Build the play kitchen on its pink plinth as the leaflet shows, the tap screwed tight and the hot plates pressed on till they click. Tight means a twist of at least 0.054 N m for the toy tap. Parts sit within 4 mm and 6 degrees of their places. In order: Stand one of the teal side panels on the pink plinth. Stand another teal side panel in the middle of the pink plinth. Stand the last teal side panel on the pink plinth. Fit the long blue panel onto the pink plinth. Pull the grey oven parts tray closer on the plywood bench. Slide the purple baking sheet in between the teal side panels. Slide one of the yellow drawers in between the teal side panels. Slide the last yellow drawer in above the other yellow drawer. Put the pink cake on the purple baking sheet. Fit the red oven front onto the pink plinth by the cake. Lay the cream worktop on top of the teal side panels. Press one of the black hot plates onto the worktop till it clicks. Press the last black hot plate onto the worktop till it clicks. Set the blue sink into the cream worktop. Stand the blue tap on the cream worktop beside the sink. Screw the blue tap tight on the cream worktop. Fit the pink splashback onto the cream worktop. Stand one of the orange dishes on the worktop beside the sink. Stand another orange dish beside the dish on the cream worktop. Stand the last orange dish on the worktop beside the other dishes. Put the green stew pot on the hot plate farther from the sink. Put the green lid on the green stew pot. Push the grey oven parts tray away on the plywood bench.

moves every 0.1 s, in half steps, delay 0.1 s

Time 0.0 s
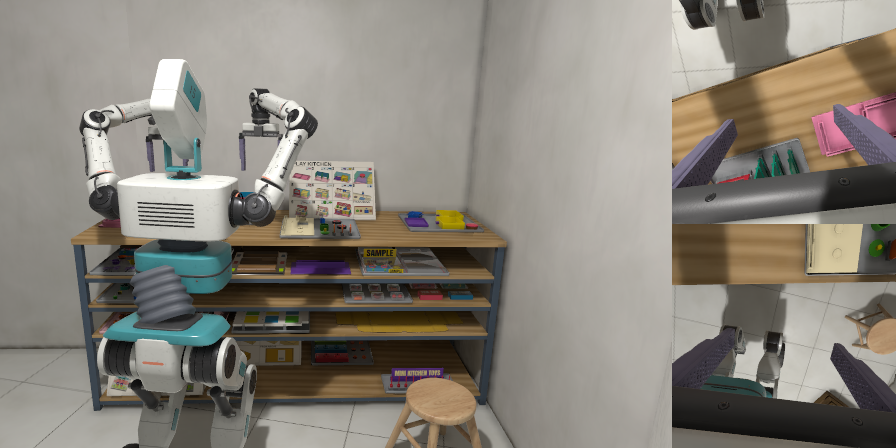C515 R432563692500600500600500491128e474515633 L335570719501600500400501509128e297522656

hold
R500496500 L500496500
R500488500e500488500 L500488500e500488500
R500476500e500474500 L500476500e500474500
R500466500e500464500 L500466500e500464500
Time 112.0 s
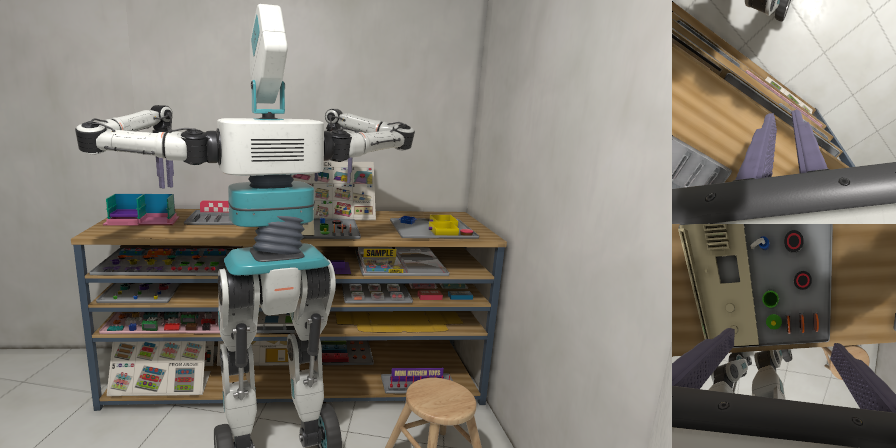C515 R497580742500600500599500487128e566529711 L343580683500600500436500423022e314529617

B500500523
B500500517
R501500499 L501500501 B500500510
hold
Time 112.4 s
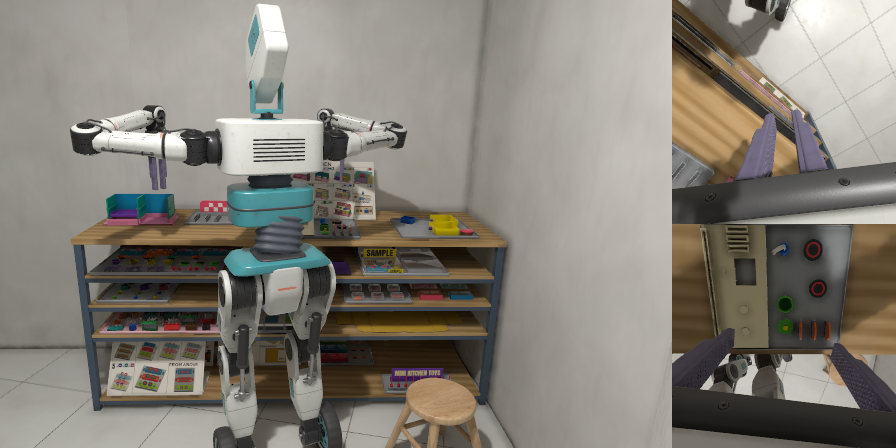C515 R490580745500600500600500493128e559529719 L340580676500600500441500419022e315529607

hold
hold
hold
R503500500500502500460
R511504500500508500460
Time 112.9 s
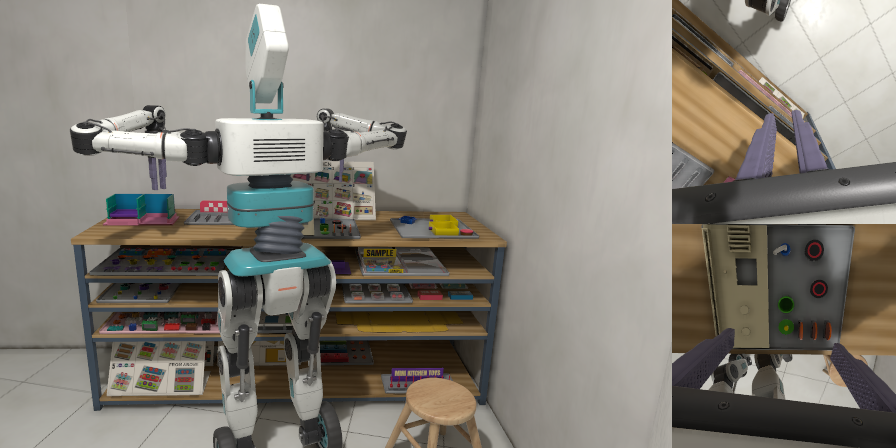C515 R490580745500600500600500493128e559530720 L340580676500600500441500419022e315529607

R523508499500516500460
R535514500500526500500
R547516500500532500460
R551518498500536500460
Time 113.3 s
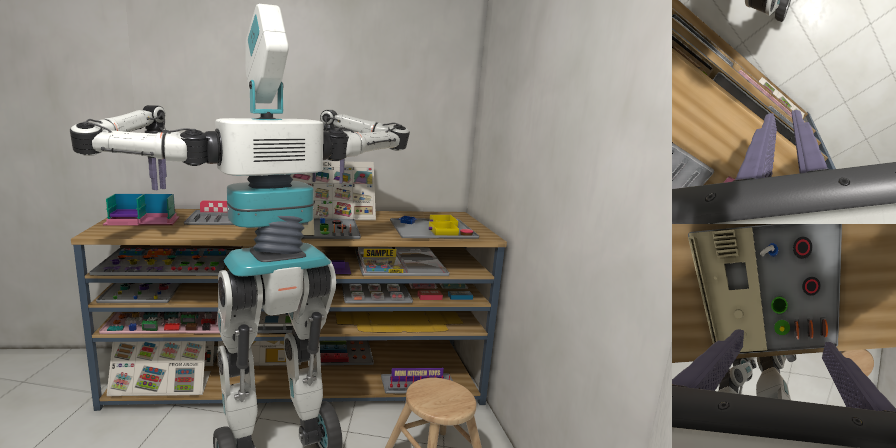C515 R495582745500600500598500481094e563531716 L340580676500600500441500419022e315529607

R550518500500536500460
R551518501500536500464
R552518500500536500500
R552518500500536500500
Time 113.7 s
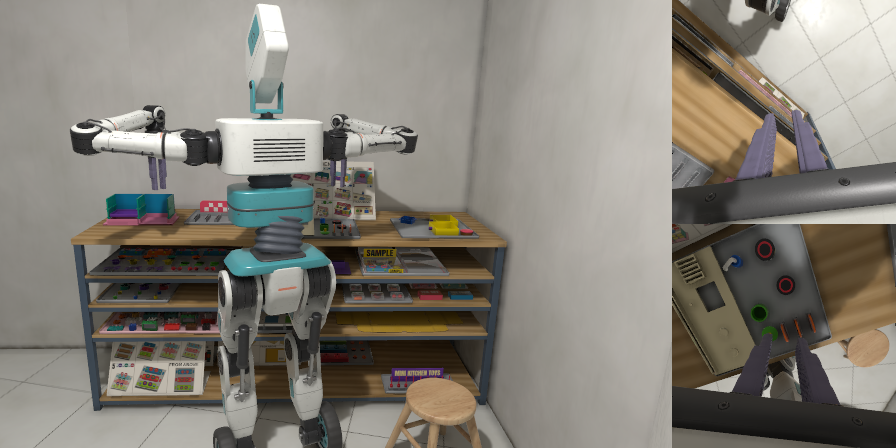C515 R506586745499600500589501455024e569533706 L340580676500600500441500419022e315529607

R552518500500536500500
R550518500499538499500
R550518500500538497500
R552518500501536499500
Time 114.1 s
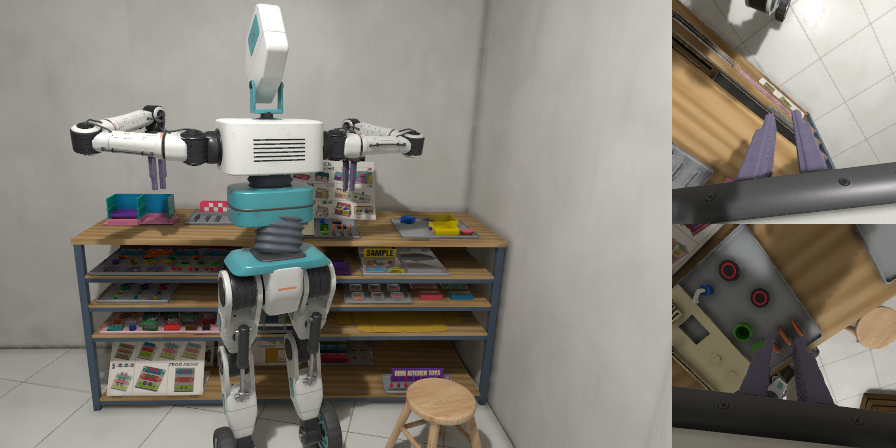C515 R518590745499600500573500431024e574535696 L340580676500600500441500419022e315529607

R552518500500536500500
R551516501500536500500e509508461
R551516501500536500500e509510464
R552518500500536500500e506506467
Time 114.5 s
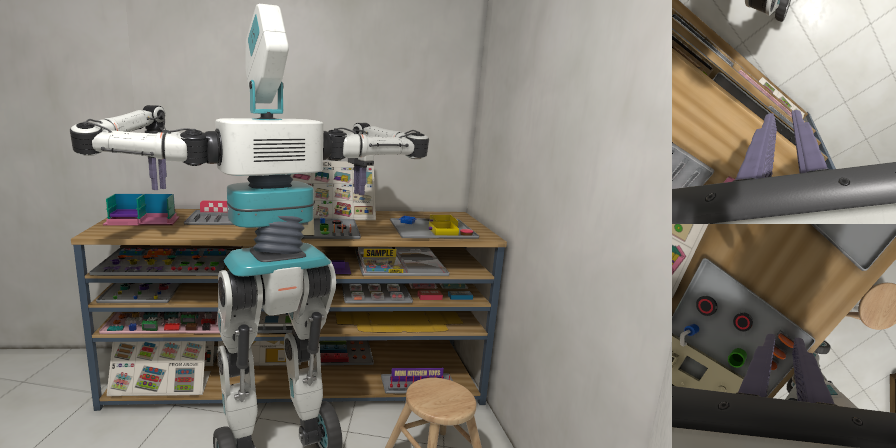C515 R529594746500600500551500414024e577536688 L340580676500600500441500419022e315529607

R551518498500536500500e505506469
R550518500501536499500
R551518501501536499500
R552518500500538500500
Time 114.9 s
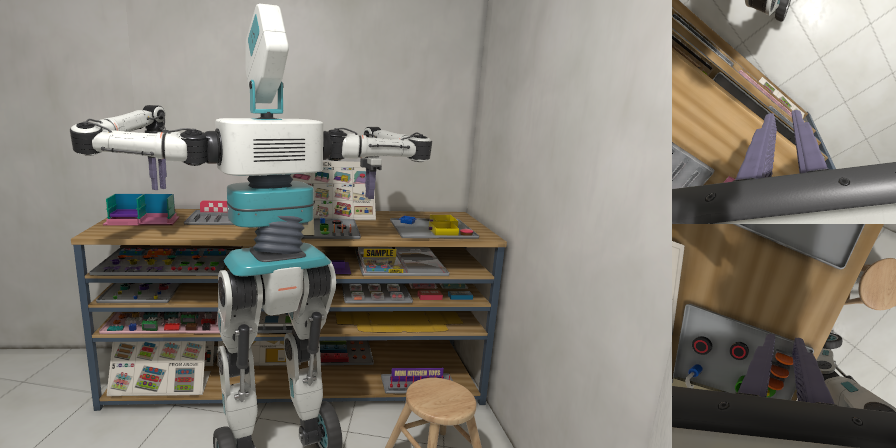C515 R540598746500600500525500403024e578537681 L340580676500600500441500419022e315529607

R551518498500538500500
R551518498500536500500
R551518501500536500500
R552518500501536499500
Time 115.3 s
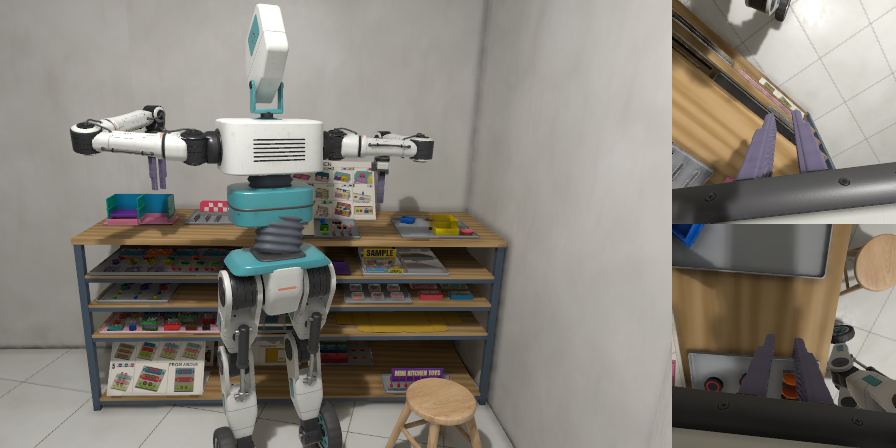C515 R552602746499600500496500400024e579537675 L340580676500600500441500419022e315529607

R552518500501536499500e500506489
R552518500500536500500
R550518500500536500500
R550516500500538500500
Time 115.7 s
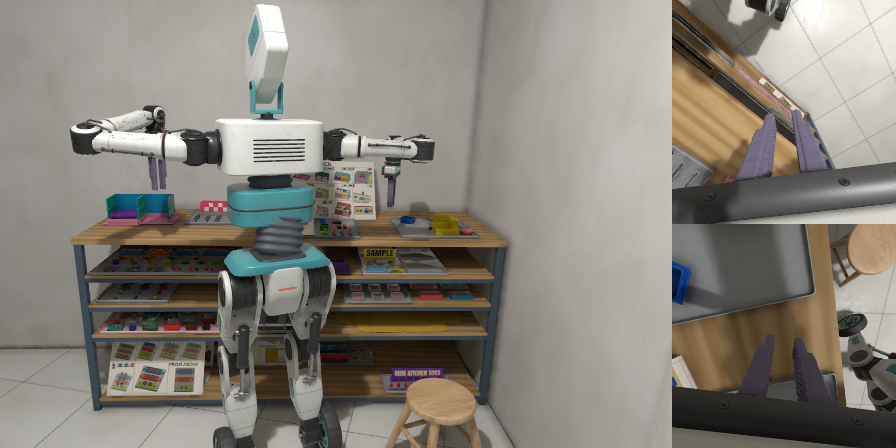C515 R564606746499600500468500405024e579537672 L340580676500600500441500419022e315529607

R551516498500538500500
R552518500501536499500
R552518500500536497500e500504497
R552518500499536499500e499510501
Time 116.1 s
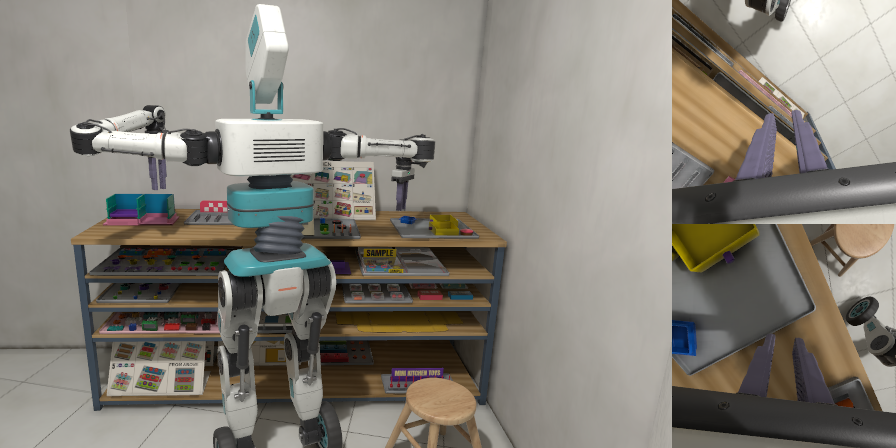C515 R575610746499600500442500418024e579537671 L340580676500600500441500419022e315529607

R551518501500536500500
R551518501501536499500
R551518498501536499500
R550518500501536499500
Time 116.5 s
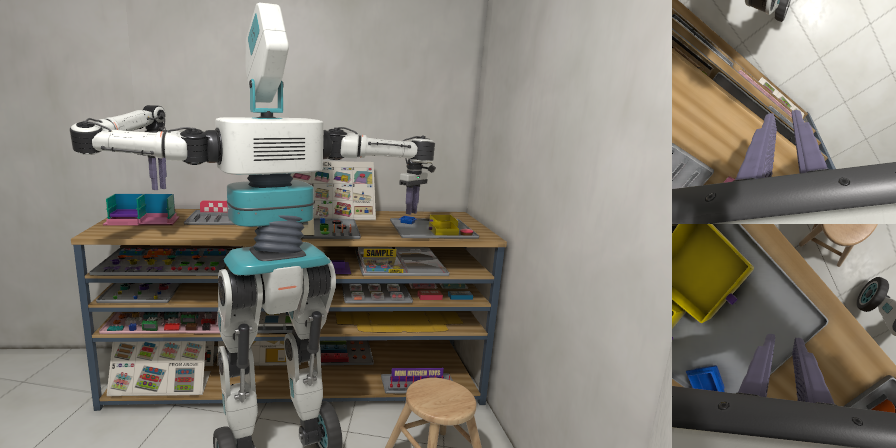C515 R586614747500600500422500438024e579538672 L340580676500600500441500419022e315529607

R551518501500536500500
R552518500500536500500
R552518500501536499500
R551518498501536499500e499508516
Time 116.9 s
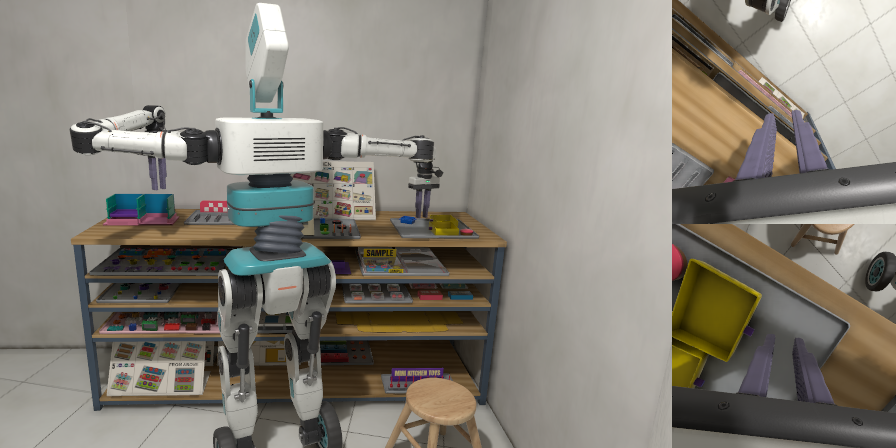C515 R598618747499600500407499462024e579538675 L340580676500600500441500419022e315529607

R550516500500536500500e498510523
R538512500499528499500
R527508500500520497500
R515504498
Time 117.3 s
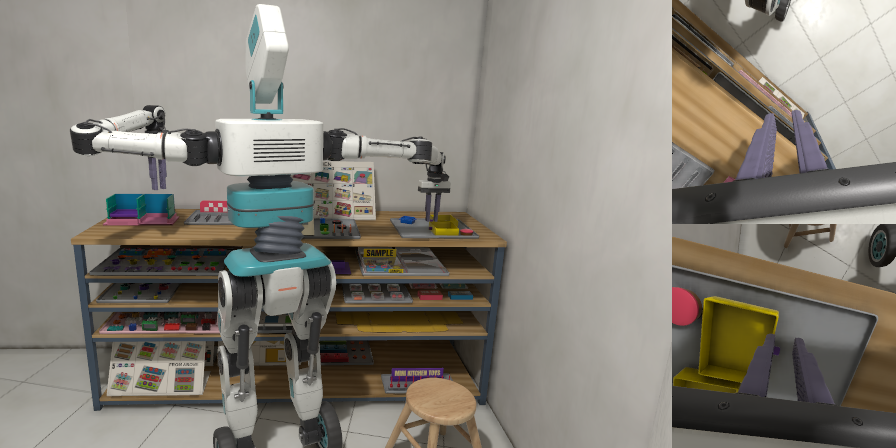C515 R608621747499600500401499487024e578539680 L340580676500600500441500419022e315529607

hold
R501500501
hold
R500502500
R501508496500502500500
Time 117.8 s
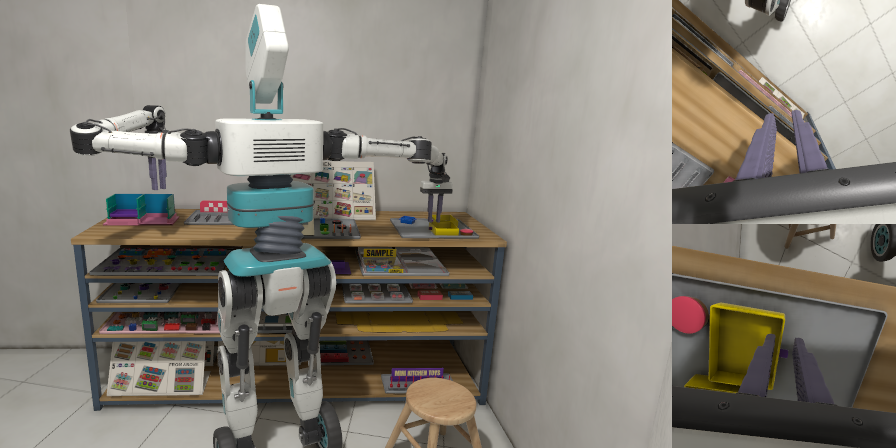C515 R610622747500600500400500491024e578539681 L340580676500600500441500419022e315529607

R504514493
R505524491500502500500
R507532493
R504532496
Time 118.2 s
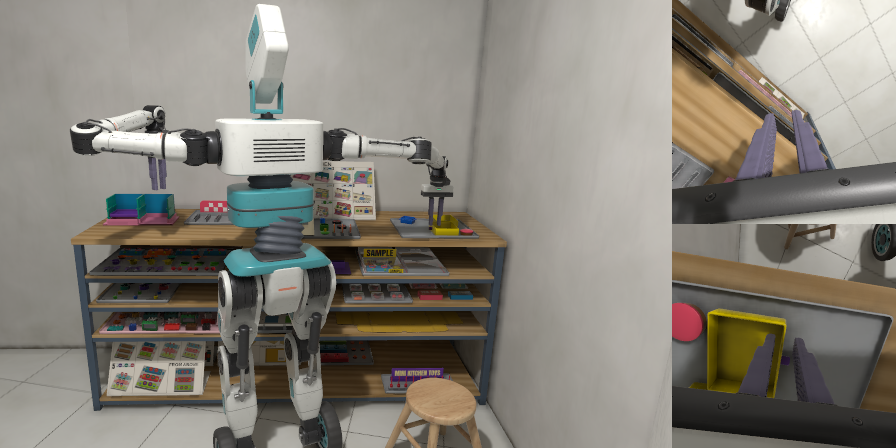C515 R611626746500600500400500493024e578539681 L340580676500600500441500419022e315529607

R501530499
R500524500
R500518500
R500510500
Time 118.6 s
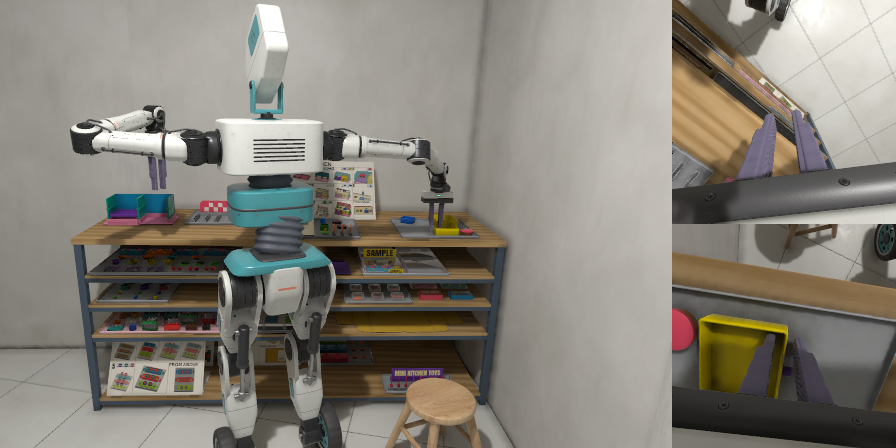C515 R611632745500600500400500493024e578540683 L340580676500600500441500419022e315529607

hold
hold
R500500500500502500476
hold
R500500500500500500500
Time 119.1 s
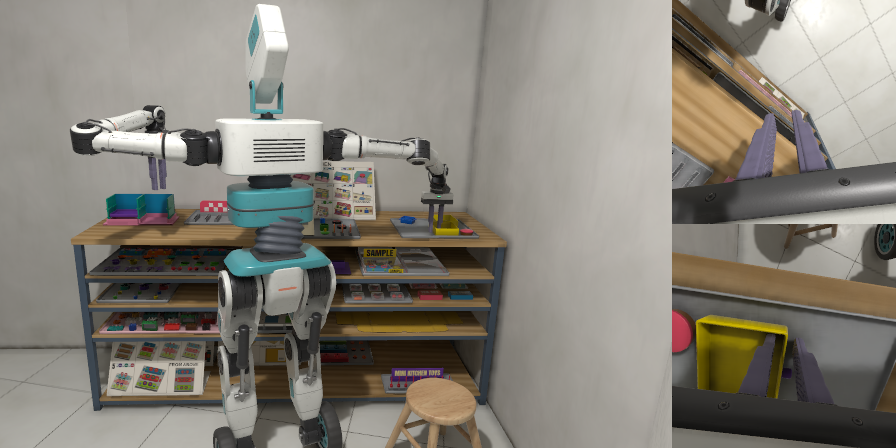C515 R611633745500600500400500493024e577540683 L340580676500600500441500419022e315529607

hold
hold
hold
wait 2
R500488500
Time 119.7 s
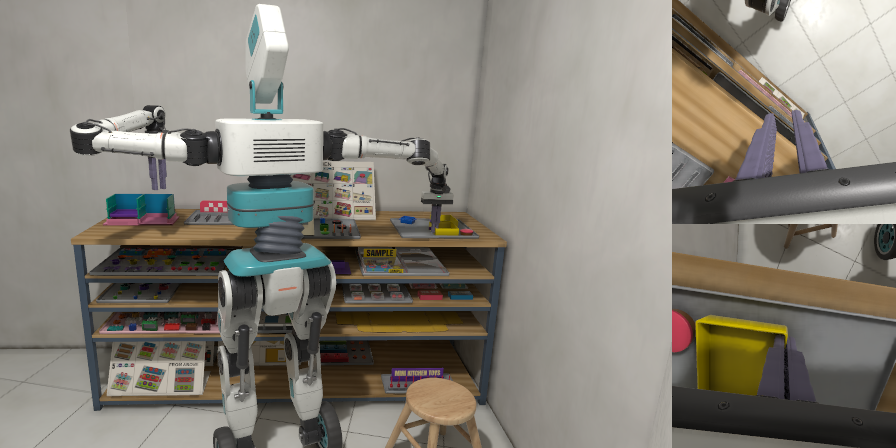C515 R611633745500600500400500493002e577540683 L340580676500600500441500419022e315529607

R499472499
R487450496e505500472
R472434495500498500500
R443438491500496500500
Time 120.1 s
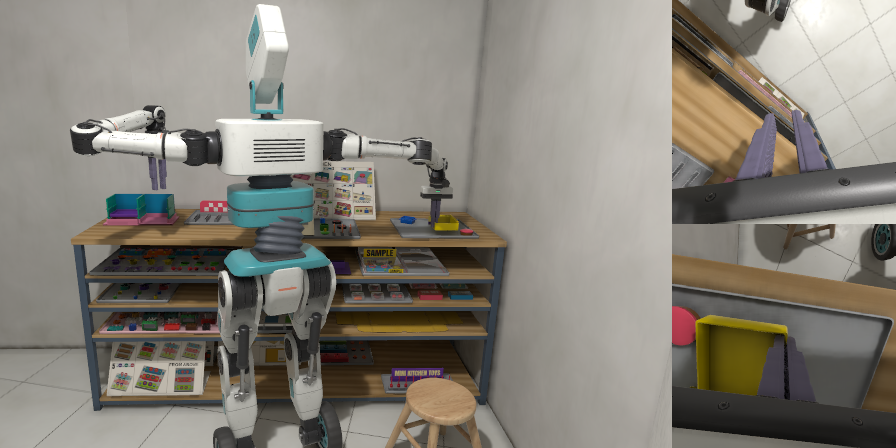C515 R609625745500600501400500493002e578540680 L340580676500600500441500419022e315529607

R417454486499496501500
R405466485499494501500e500498450
R399470482500494503500
R398472484500496503500
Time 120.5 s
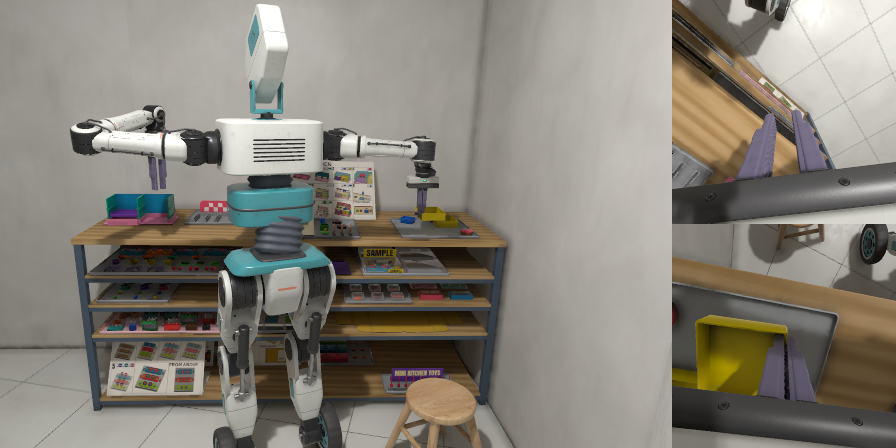C515 R592615741501600501401501489002e579538668 L340580676500600500441500419022e315529607

R397474481499496501500e499494475
R396474483499494501500e498502485
R399472482499494504500e498504493
R398472484499494504500e500500500
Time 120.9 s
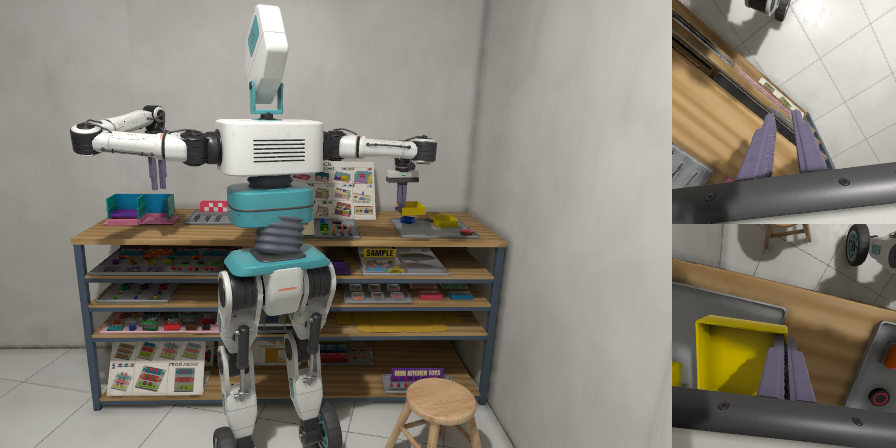C515 R570608737501600501401502485002e579537662 L340580676500600500441500419022e315529607

R399474482499494501500
R406476484499494501500
R417478486
R440484491
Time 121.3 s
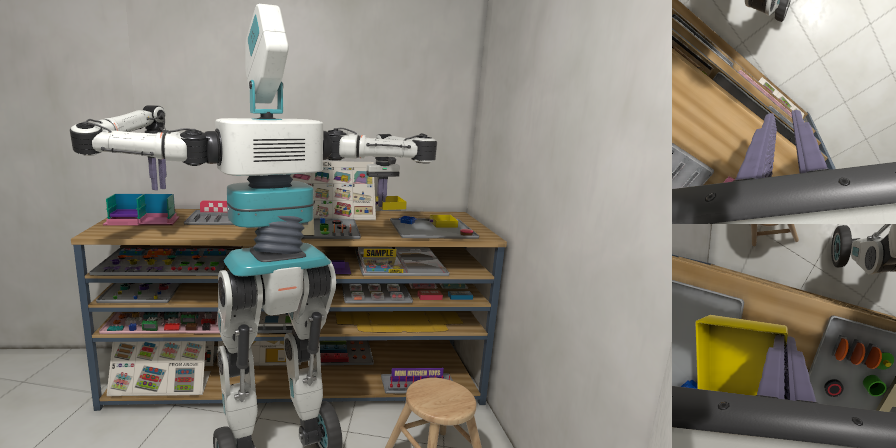C515 R549603733501600501402501481002e579536663 L340580676500600500441500419022e315529607

R463490496499498501500e502506513
R481496496
hold
hold
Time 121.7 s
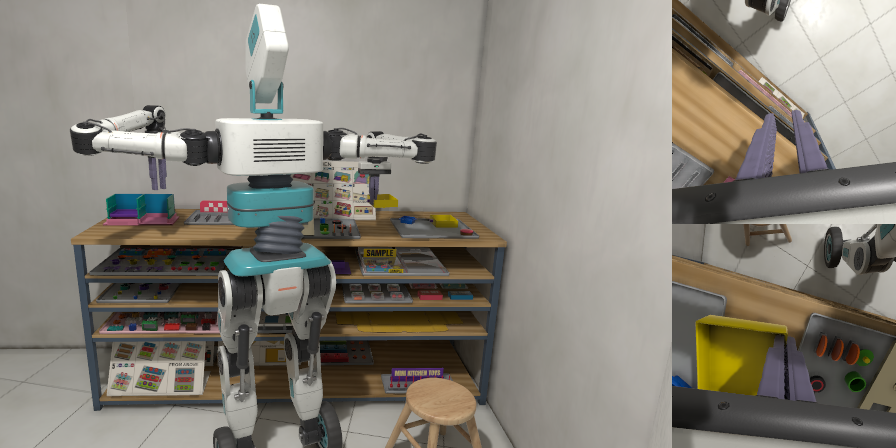C515 R542601731500600500402500480002e579537666 L340580676500600500441500419022e315529607

hold
B500500502
B500500507
B500500514
B500500522
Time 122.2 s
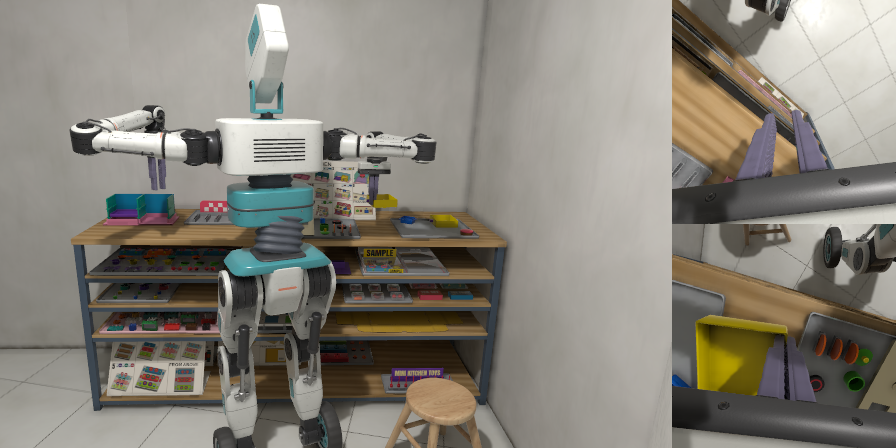C515 R541601732500600500402500480002e579537667 L340580675500600500442500419022e316529606

B500500530
R499500501 L499500499 B500500537
B500500543
B500500550
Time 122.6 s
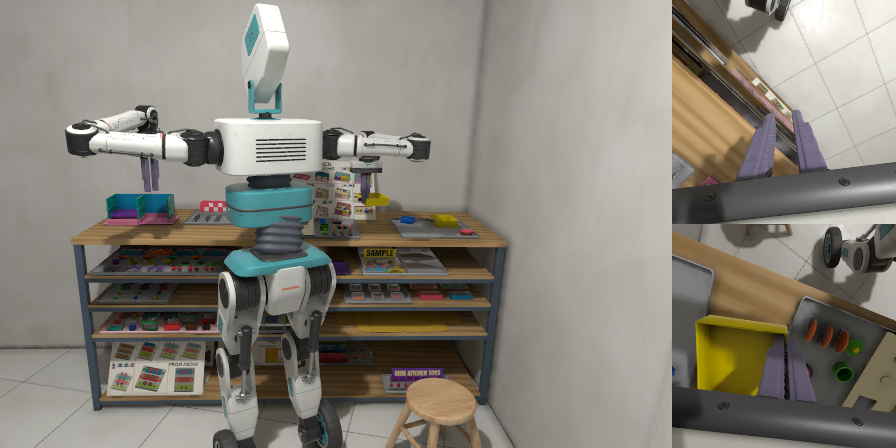C515 R532601740500600500404500471002e575537678 L336580665500600500449500414022e318529594

B500500556
R500498500501498501500 B500500561
B500500566
R499500501 L500500497 B500500570
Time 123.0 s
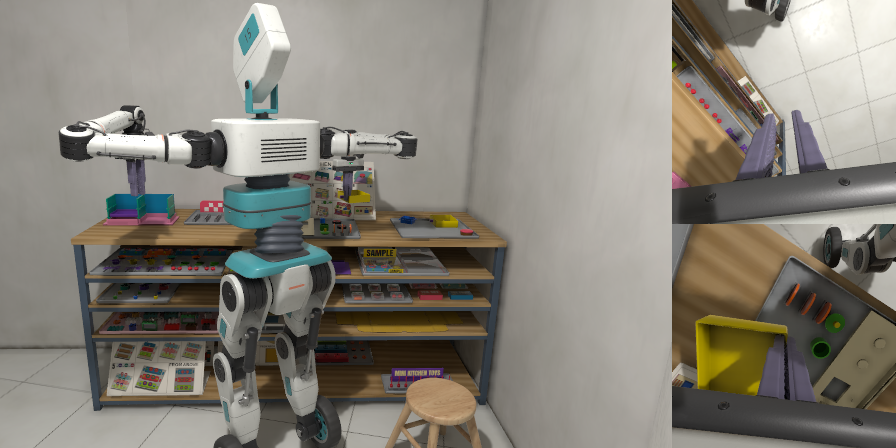C515 R512601752500600500411500455002e565537698 L332580644500600500465500407022e327529571

B500500574
B500500577
B500500579
B500500580
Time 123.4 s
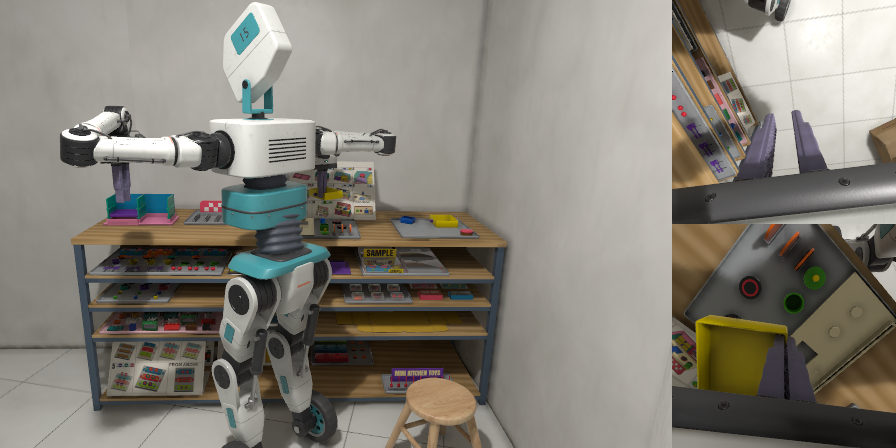C515 R483601762499600500424500435002e547537722 L332580617500600500487500401022e344529544

B500500581
B500500581
B500500581
B500500579
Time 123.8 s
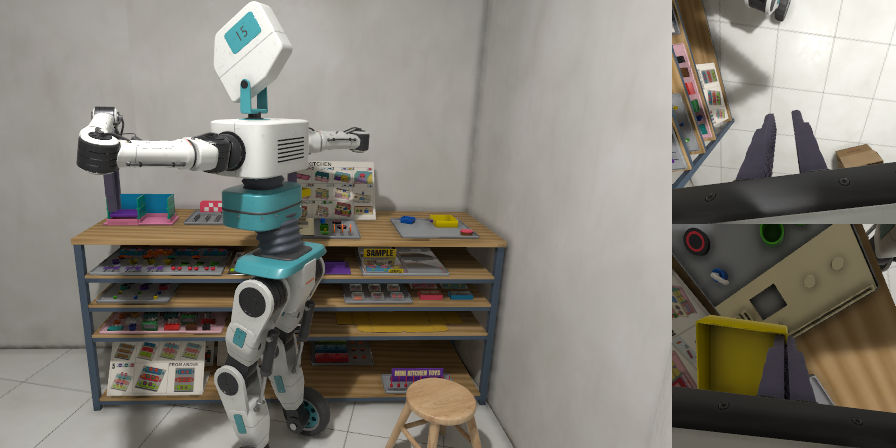C515 R450601766499600500442500418002e522537743 L340580587500600500512500401022e369529520

B500500577
B500500575
B500500571
B500500567
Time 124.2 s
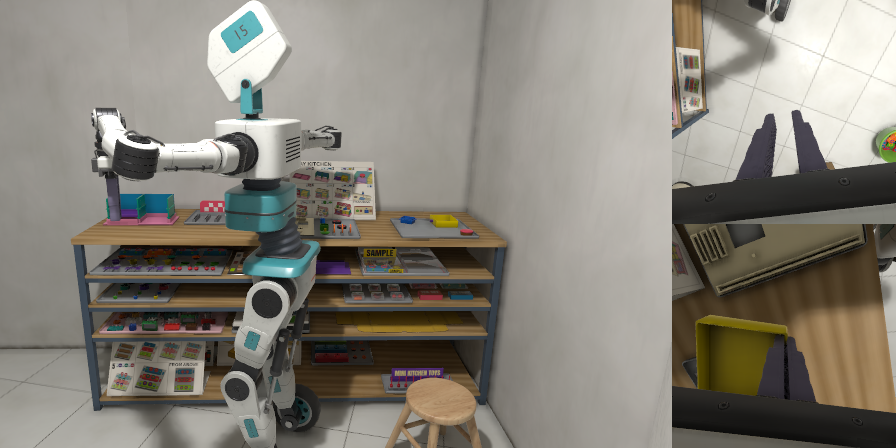C515 R417601761499600500463500407002e493537756 L354580562500600500535500406022e398529503

B500500562
B500500557
B500500551
L499500501 B500500545
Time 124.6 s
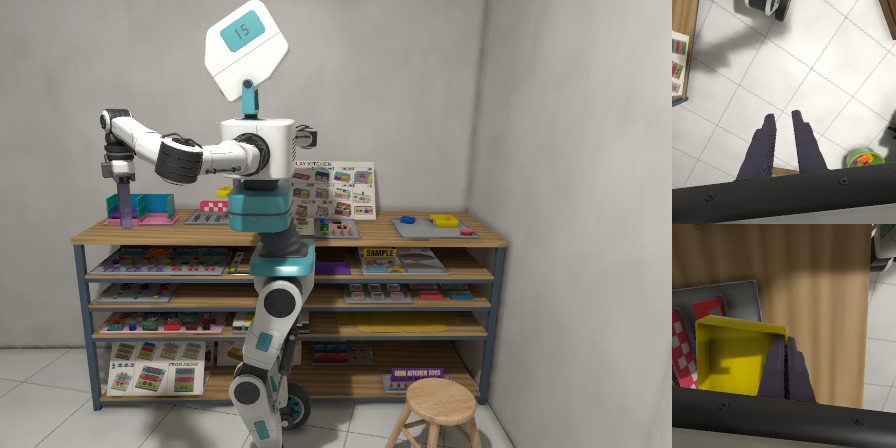C515 R393601752499600500482500402002e468537762 L369580544500600500553500415022e424529495

B500500539
R503500500 B500500532
B500500524
B500500516
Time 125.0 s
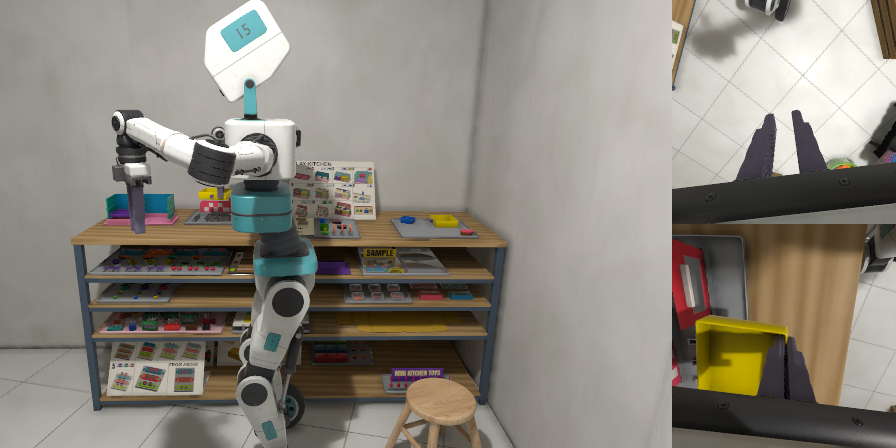C515 R378601744499600500494500400002e452537763 L380580534500600500563500422022e441529493

R500500503500502500500 L499500501 B500500509
hold
hold
hold
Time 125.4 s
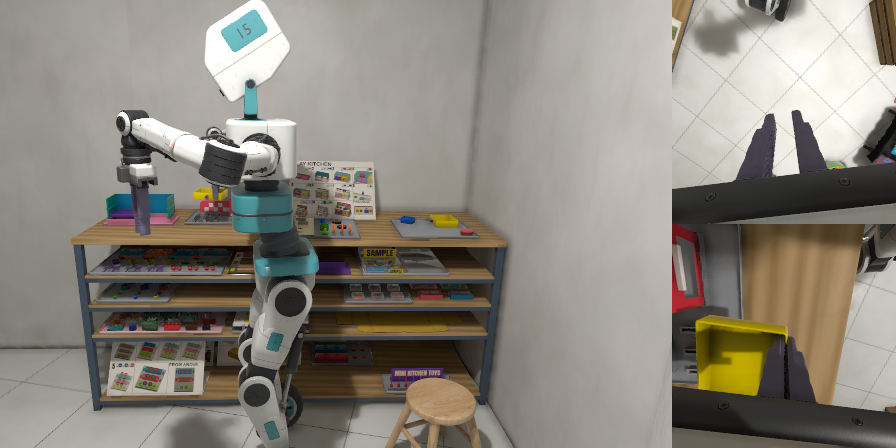C515 R375601742499600500497500400002e448537763 L383580532500600500565500424022e445529493

hold
R489500498
R473498494
R451498488
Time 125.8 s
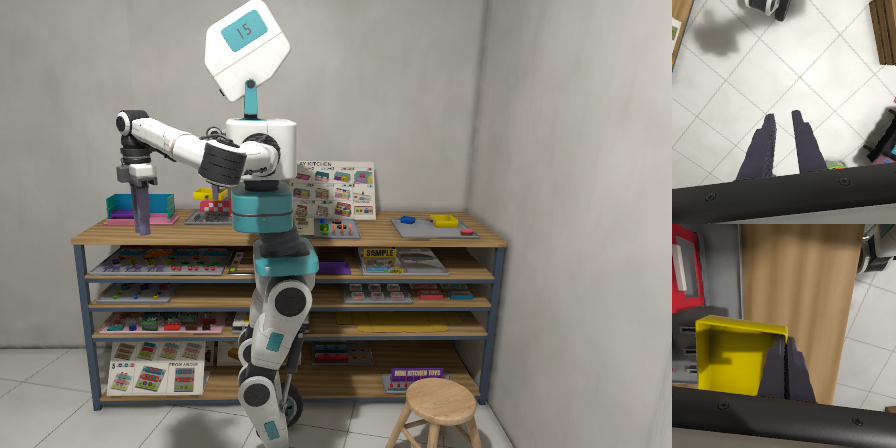C515 R374601742499600500497500400002e447536763 L383580532500600500565500424022e445529493

R430498484500498500500
R413498479
R404498477501498501500
R402498477
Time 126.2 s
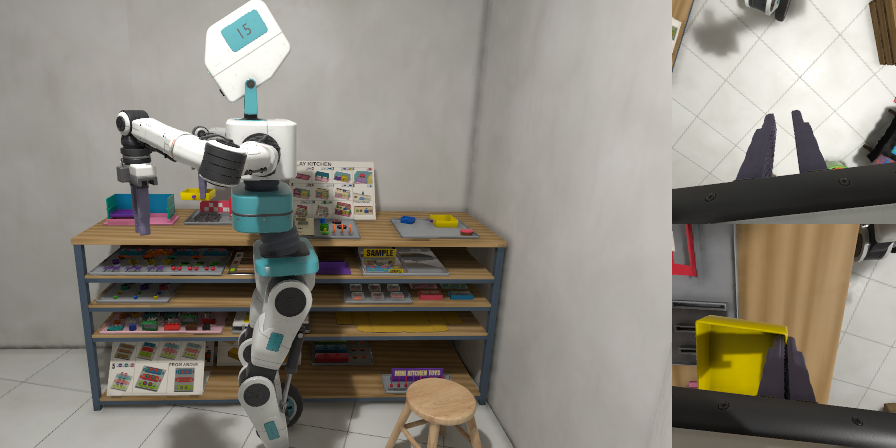C515 R360601738500600499498499400002e430535765 L383580532500600500565500424022e445529493

R402496477501498501500
R402498477
R402500477500498503500
R404510479
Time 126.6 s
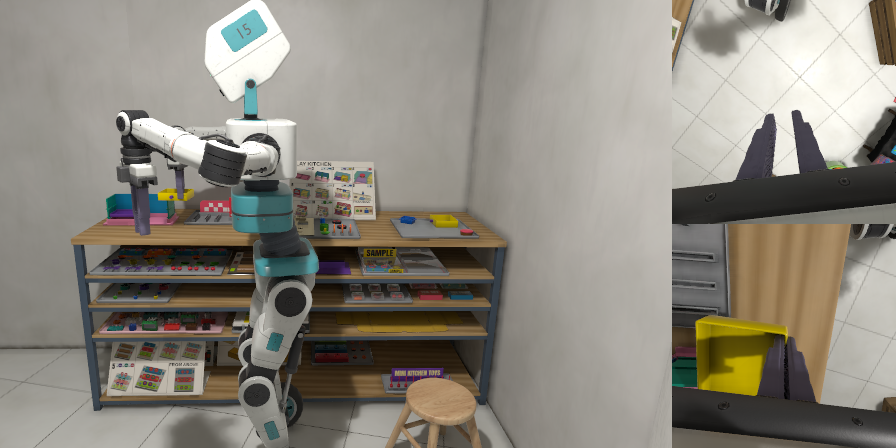C515 R338600732501600500499500400002e406534762 L383580532500600500565500424022e445529493

R413524482501498501500e421498467 Le499500501
R427550484e434500468
R440570488502498504500
R453578492
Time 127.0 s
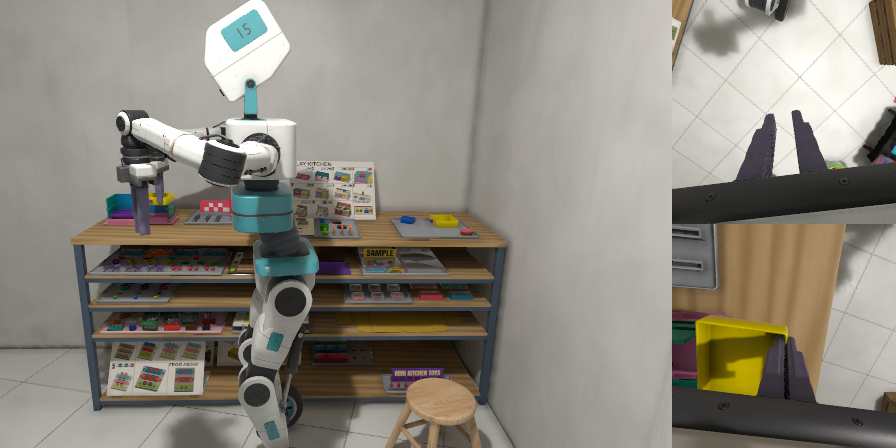C515 R319606727501600500500500400002e388535755 L383580532500600500565500424022e445529493

R460570493
R472550495
R483530498
R493512502
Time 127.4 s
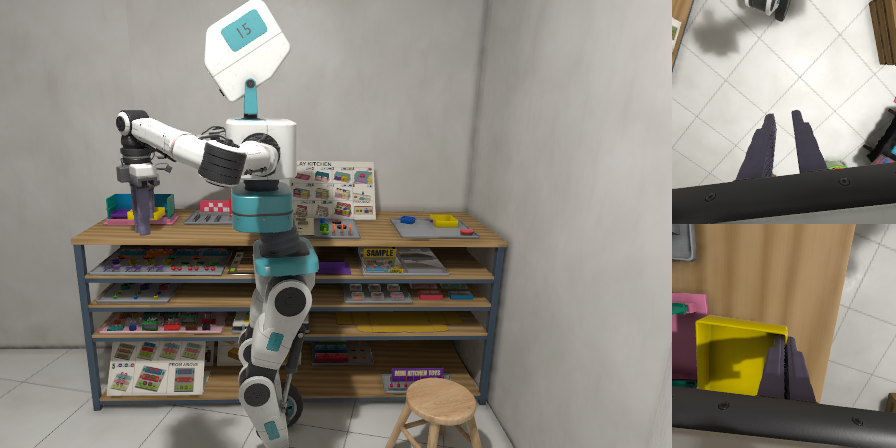C515 R310621724500600500501500400002e380539749 L383580532500600500565500424022e445529493

R499504501
hold
hold
R502500507
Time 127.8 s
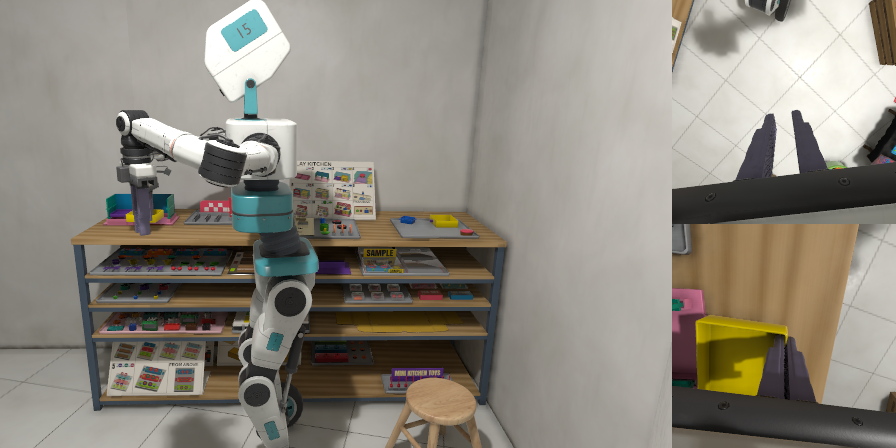C515 R309623724499600500501500400002e379539748 L383580532500600500565500424022e445529493

R503502514
R505510521
R505516524
R502512521
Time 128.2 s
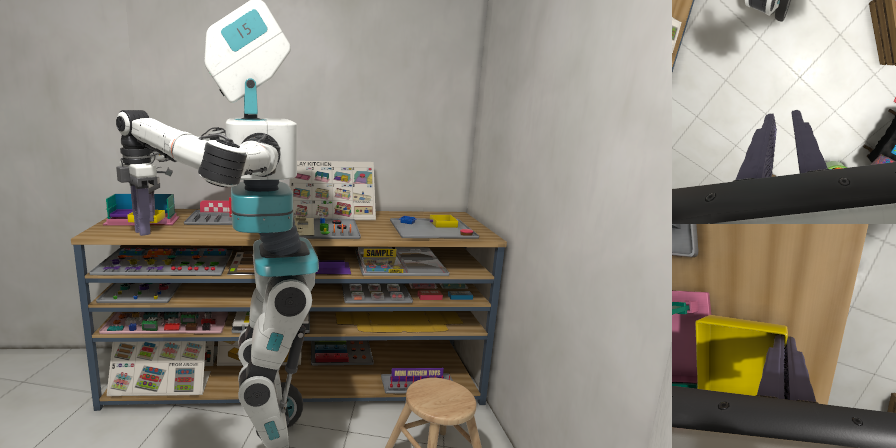C515 R310624728499600500501500400002e380540749 L383580532500600500565500424022e445529493

R499504516
R500502508
hold
R500500500
